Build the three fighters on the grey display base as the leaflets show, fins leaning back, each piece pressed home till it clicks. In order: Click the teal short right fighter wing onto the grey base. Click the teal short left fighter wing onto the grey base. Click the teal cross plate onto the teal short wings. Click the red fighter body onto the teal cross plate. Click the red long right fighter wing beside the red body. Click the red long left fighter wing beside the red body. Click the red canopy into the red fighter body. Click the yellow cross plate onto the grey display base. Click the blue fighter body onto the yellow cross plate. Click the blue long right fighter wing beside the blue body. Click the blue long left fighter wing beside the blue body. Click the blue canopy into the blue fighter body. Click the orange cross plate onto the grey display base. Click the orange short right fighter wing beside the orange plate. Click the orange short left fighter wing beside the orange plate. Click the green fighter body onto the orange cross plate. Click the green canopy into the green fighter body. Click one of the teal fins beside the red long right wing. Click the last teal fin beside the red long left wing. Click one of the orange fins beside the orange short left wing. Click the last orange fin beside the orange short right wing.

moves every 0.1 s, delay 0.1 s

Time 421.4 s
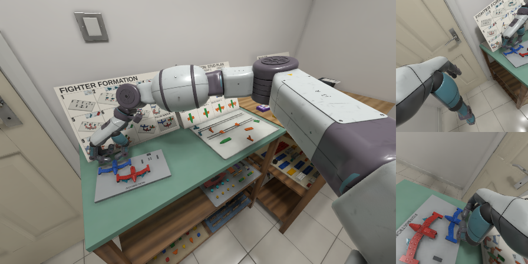C535 R423607351498600493409495459000t524543633i527573635m509554592e557537363 L380554258500600500556500417119t522514652i530370654m506370654e361541133 E466536

Rt500503500i501495500
Rt500503500i501495500
Rt500504500i501495500
Rt500504500i500497500
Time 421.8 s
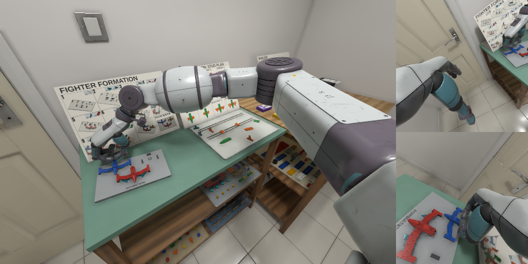C535 R423607352494600497410493457000t524547634i528567635m509554592e560537363 L380554258500600500556500417119t522514652i530370654m506370654e361541133 E466536

Rt500500499i500499500
Rt500502499i500497499m500500498
Rm500500496
Rt500504498i500497498
Rt500502499i500498499m500500496
Rm500500497
